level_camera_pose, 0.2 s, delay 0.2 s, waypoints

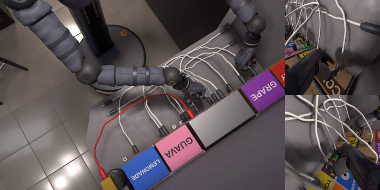R 232 1046 176, 22 69 -69, 81 26 52, 11, tips 15 28 124, 15 66 125, 7 43 70, -10 41 65, -21 39 56. L 495 1053 341, 65 63 -42, 76 -50 42, 11, tips 15 -28 124, 15 -66 125, 6 -43 71, -10 -41 62, -21 -39 58. Camera 1117, 0 98 20, 100 0 0
R558762294522569431581526552011t500500500i500500500m500500500r500500500l500500500 L624763335565563458576450542011t500500500i500500500m500500500r500500500l500500500

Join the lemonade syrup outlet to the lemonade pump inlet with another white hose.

R536736302527570434591504541015t500498500i500502500m499500504l500500503 L618756343574561470561459568015t500503500i500498500m500500503r500500503l500500502
